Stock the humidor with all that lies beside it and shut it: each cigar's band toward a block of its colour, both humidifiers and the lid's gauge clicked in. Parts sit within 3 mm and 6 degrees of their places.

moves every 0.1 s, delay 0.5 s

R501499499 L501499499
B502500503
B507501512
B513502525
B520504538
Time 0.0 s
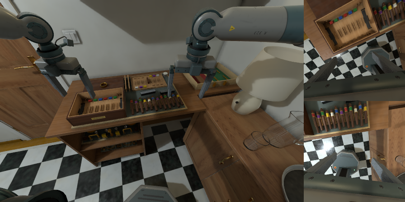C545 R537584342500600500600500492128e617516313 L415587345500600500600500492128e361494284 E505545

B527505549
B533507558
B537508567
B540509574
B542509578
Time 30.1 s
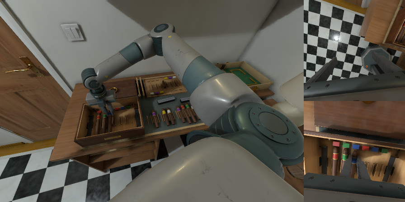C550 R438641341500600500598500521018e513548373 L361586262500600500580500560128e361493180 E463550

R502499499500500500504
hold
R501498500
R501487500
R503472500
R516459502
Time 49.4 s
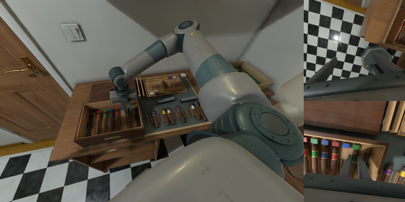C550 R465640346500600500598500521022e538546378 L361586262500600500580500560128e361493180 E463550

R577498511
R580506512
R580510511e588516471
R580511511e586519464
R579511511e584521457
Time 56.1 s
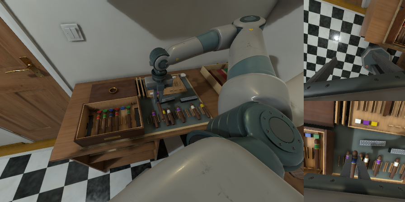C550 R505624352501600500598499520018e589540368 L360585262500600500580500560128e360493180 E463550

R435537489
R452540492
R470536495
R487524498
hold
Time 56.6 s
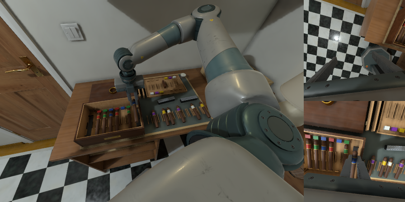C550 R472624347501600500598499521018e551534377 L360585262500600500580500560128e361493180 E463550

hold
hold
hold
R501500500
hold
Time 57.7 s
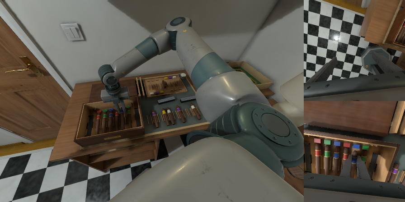C550 R455638344500600500598500521018e529543377 L361585262500600500580500560128e361493180 E463550

R502512500
R502515500
R501514500
R501509500
hold
hold
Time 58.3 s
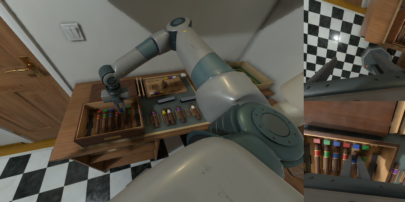C550 R456639344500600500598500521018e529543377 L361585262500600500580500560128e361493180 E463550

hold
R502500499500500500504
hold
R501492500
R501478501
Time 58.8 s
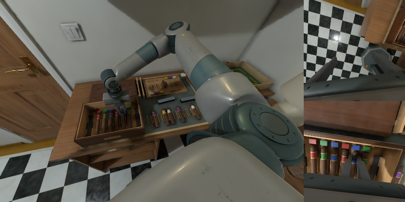C550 R456644344500600500598500521018e529547377 L361585262500600500580500560128e361493180 E463550

R503462509e510475500
R508450522e523468501
R514448538e533470501
R519454552e540477501
R523470562500500500500e540489501
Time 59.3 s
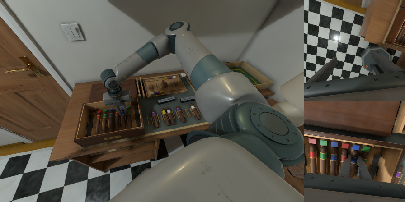C550 R456643344500600500598500521022e529547377 L361585262500600500580500560128e361493180 E463550

R524486569e537499501
R525501573e531507501
R525510574e524512501
R526514573e518515501
R526516571e512514501
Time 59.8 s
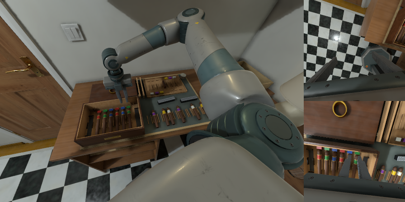C550 R460625357500600500598500521022e538536377 L361585262500600500580500560128e361493180 E463550

R522518560
R516520543
R509518524
R504512511
hold
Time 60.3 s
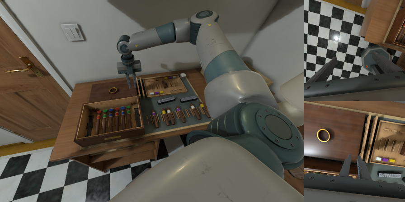C550 R470626387500600499598500521022e552538377 L361585262500600500580500560128e361493180 E463550

hold
hold
hold
hold
R500499498
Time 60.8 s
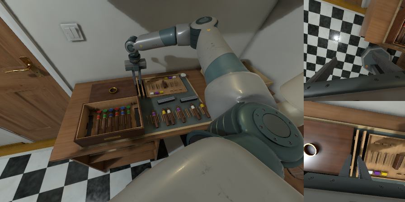C550 R475633402500600499598500521022e554543377 L361585262500600500580500560128e361493180 E463550

R500498498
hold
R500498499
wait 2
R500509499500500500497
R500518498500500500496
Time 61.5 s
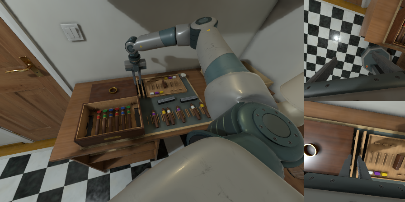C550 R475633402500600500598500521022e554543378 L361585262500600500580500560128e361493180 E463550

R501523498
R501519499
R501512500
hold
hold
R501499499
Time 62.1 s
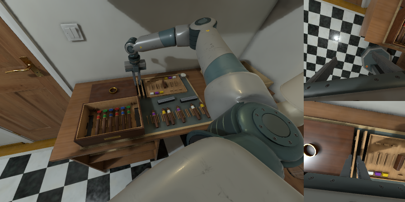C550 R474635402500600500598500521018e553544378 L361585262500600500580500560128e361493180 E463550

hold
hold
hold
R501499499500500500496
hold
R501499499500500500496
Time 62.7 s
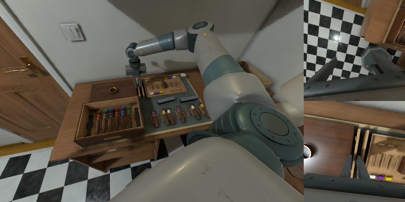C550 R474640401500600500598500521018e552547378 L361585262500600500580500560128e361493180 E463550

hold
R501499499500500500497
hold
R501497499
R500486500
R500473499500500500497
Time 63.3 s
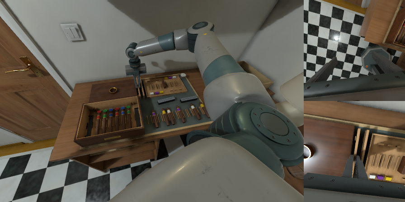C550 R474640401500600500598500521010e552547378 L361585262500600500580500560128e361493180 E463550

R499459498
R497452494
R487447482e493473498
R476447468500500500500e485469497
R464457452
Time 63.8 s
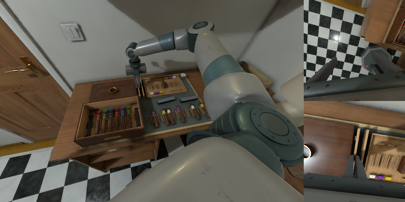C550 R474640401500600500598500521007e553547378 L361585262500600500580500560128e361493180 E463550

R457472442
R452486436
R451494434
R450498433e444492494
R450500432
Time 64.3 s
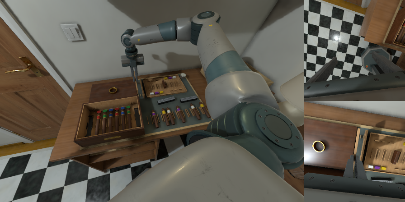C550 R471621397500600500598500521007e552537377 L360585262500600500580500560128e360493180 E463550

R450499432
R451499433
R451499433
R451499433e436498478
R451499434e436497474
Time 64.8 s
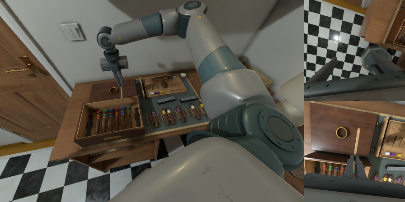C550 R451614372501600500598499521007e535531376 L361585262500600500580500560128e361493180 E463550

R454500438e440498472
R465506452
R478512467
R490511484
hold
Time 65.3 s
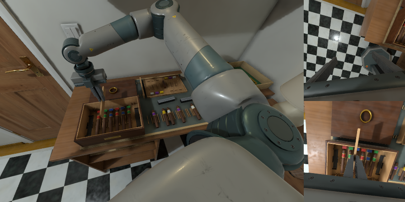C550 R431614344501600500598499521007e510529370 L361585262500600500580500560128e361493180 E463550

R500501499
R501499499500500501500
R501499499
hold
hold
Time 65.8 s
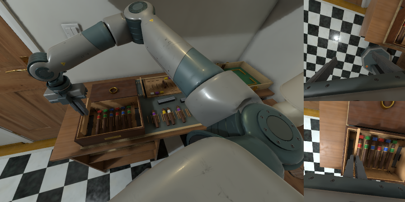C550 R417617326501600500598499521007e492530361 L361585262500600500580500560128e361493181 E463550

hold
hold
R503499501
hold
hold
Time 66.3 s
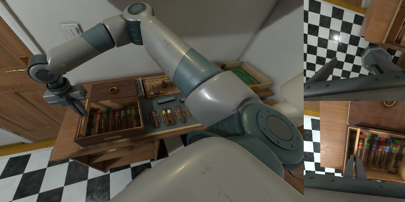C550 R416618325500600500598500521007e491530361 L361585262500600500580500560128e361493180 E463550

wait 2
R502500500503500501500
R502501500505500501500
R502503499505500501500
R502503499504500501500
R502504498
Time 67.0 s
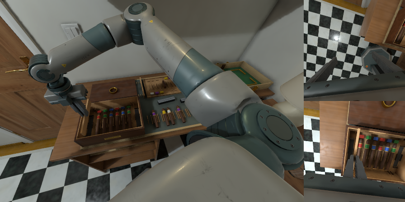C550 R416618326500600500598500521007e491530361 L361585262500600500580500560128e361493180 E463550

R502505498
R502507498500500500500
R501509499499500500500
R501512500497500499500
R501514502495500499500
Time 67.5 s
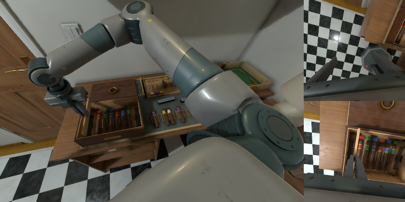C550 R417619326499600506598500521007e490529361 L361585262500600500580500560128e361493180 E463550

R501521502495500499500
R501527501
R501530500498500500500
R502530500
R501525499
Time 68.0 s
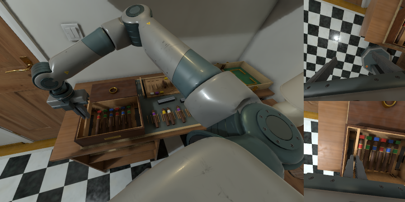C550 R417622325499600504598500521007e490531361 L361585262500600500580500560128e361493180 E463550

R502520500
R502511500
hold
hold
hold
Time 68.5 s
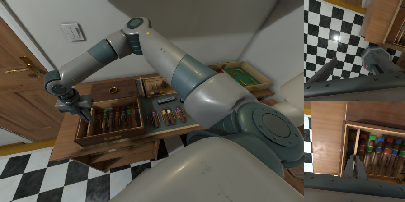C550 R417634326500600500598500521007e490540362 L361585262500600500580500560128e361493180 E463550

R502499500500500500510
hold
hold
hold
R501497500
R503486502e503490501
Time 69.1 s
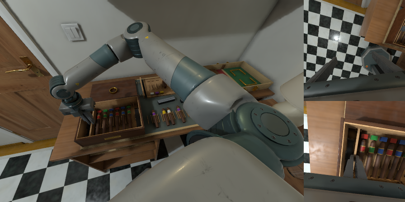C550 R417638326500600500598500521007e489543362 L361585262500600500580500560128e361493180 E463550

R508475508e510481504
R522470524e527478513
R537472542
R549475556
R554478562
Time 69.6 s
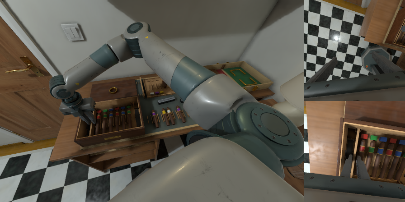C550 R417638326500600500598500521017e489543362 L361585262500600500580500560128e361493180 E463550

R555482563
R555486563e564495518
R555492563e562497514
R556498564
R556503564
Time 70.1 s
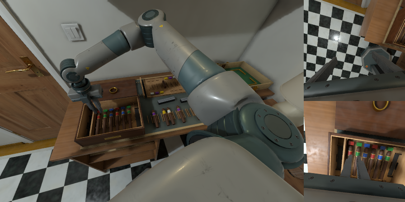C550 R428627340500600500598500521017e502536368 L361585262500600500580500560128e361493180 E463550

R556507565
R556510564
R556511564e547509501
R555511563
R552511560
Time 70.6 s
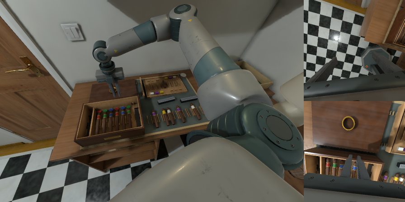C550 R450623366499600500598501521017e530533376 L361585262500600500580500560128e361493180 E463550

R541515546
R528518531
R514514515
hold
R501501501
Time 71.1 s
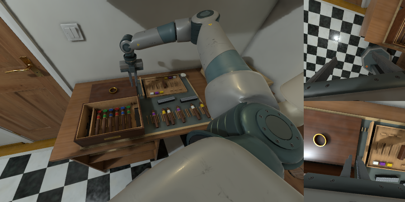C550 R473627393499600499598501521017e553538377 L361585262500600500580500560128e361493180 E463550

hold
hold
hold
hold
hold
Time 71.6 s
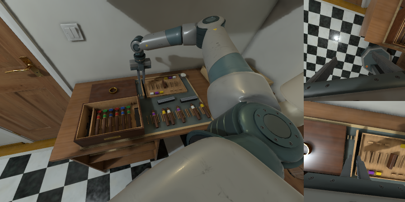C550 R482633403500600499598500521017e560542377 L361585262500600500580500560128e361493180 E463550

R499499498
hold
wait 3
R500508499
R500517498
R500522498
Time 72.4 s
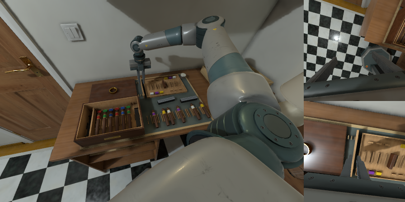C550 R481633403500600500598500521017e560542377 L361585262500600500580500560128e361493180 E463550

R500520499
R501513499
hold
R501501499
hold
hold
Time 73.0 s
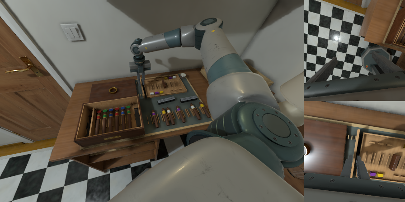C550 R481637403500600500598500521017e559544377 L361585262500600500580500560128e361493180 E463550

R500499499500500500496
hold
R501499499501500500497
hold
R501499499500500500497
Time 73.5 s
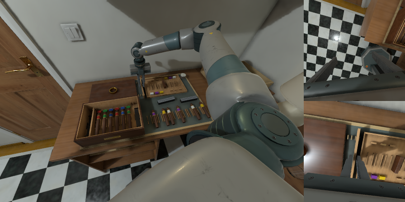C550 R481640403500600500598500521017e558546377 L361585262500600500580500560128e361493180 E463550

hold
R501497499
R501487499
R500475499
R500463496e503480498
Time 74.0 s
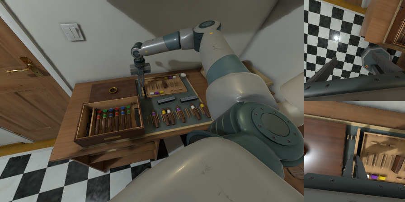C550 R481640403500600500598500521007e558546377 L361585262500600500580500560128e361493180 E463550

R499456489
R497456472
R494458453
R492465438
R492471430
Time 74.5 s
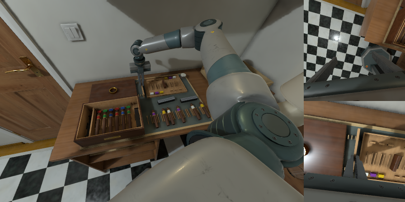C550 R481636403500600500598500521007e559545377 L361585262500600500580500560128e361493180 E463550

R492480425
R491487423e487487500
R490492422e478486500
R490495421
R491497422
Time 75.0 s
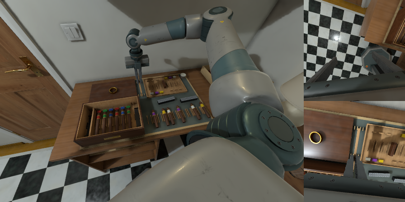C550 R479619388500600500598500521007e562535376 L361585262500600500580500560128e361493180 E463550

R492498427
R494504442
R496510460
R498510479
hold
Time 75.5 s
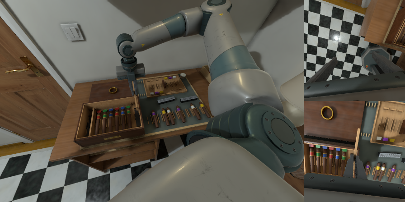C550 R475615356500600501598500521007e557529375 L360585262500600500580500560128e361493180 E463550

hold
hold
hold
hold
hold
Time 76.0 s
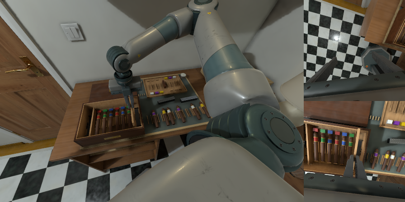C550 R473617338500600500598500521007e546528376 L361585262500600500580500560128e361493180 E463550

hold
R502500500
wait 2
R502501499503500501500
R502502499505500501500
R502503499506500501500
R501503499e492496499
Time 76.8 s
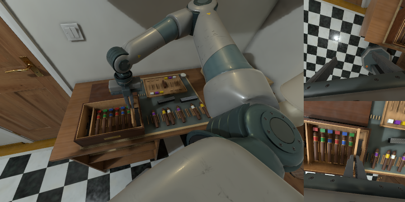C550 R473617337500600500598500521007e545528376 L360585262500600500580500560128e361493180 E463550

R502504498e495499500
R502505498
R502507498
R501509499499500500500
R501512500497500500500
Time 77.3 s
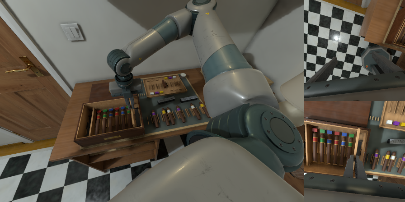C550 R473618337499600505598500521007e544528376 L360585262500600500580500560128e361493180 E463550

R501515501495500499500
R501521501
R501527501497500500500
R501530500
R501530500e495519502
